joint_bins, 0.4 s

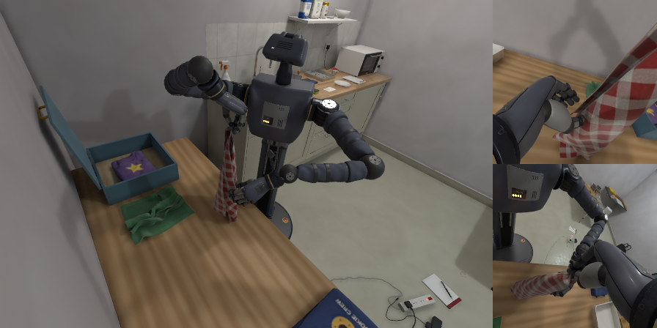R joints 110 29 -77 76 137 -98 -58, 470 -80 1287, 0 0 -100, -50 87 0, 0, tips 13 45 123, 22 49 125, 3 48 125, -12 47 122, -28 49 109. L joints 76 41 -93 111 51 -23 96, 507 -46 1035, -19 -80 -57, -97 23 0, 28, tips 15 -25 124, 21 -68 125, 4 -69 125, -13 -69 122, -28 -71 109. Torso joints 741. Base. Camera 1136 158 1690, -76 -20 -62, -32 94 9

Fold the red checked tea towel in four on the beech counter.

128 128 128 128 128 128 128 0 128 128 128 128 128 128 128 128 128 128 128 128 128 128 128 124 126 130 128 124 126 130 75 128 128 128 128 128 128 128 128 128 128 128 128 128 128 128 128 128 128 128
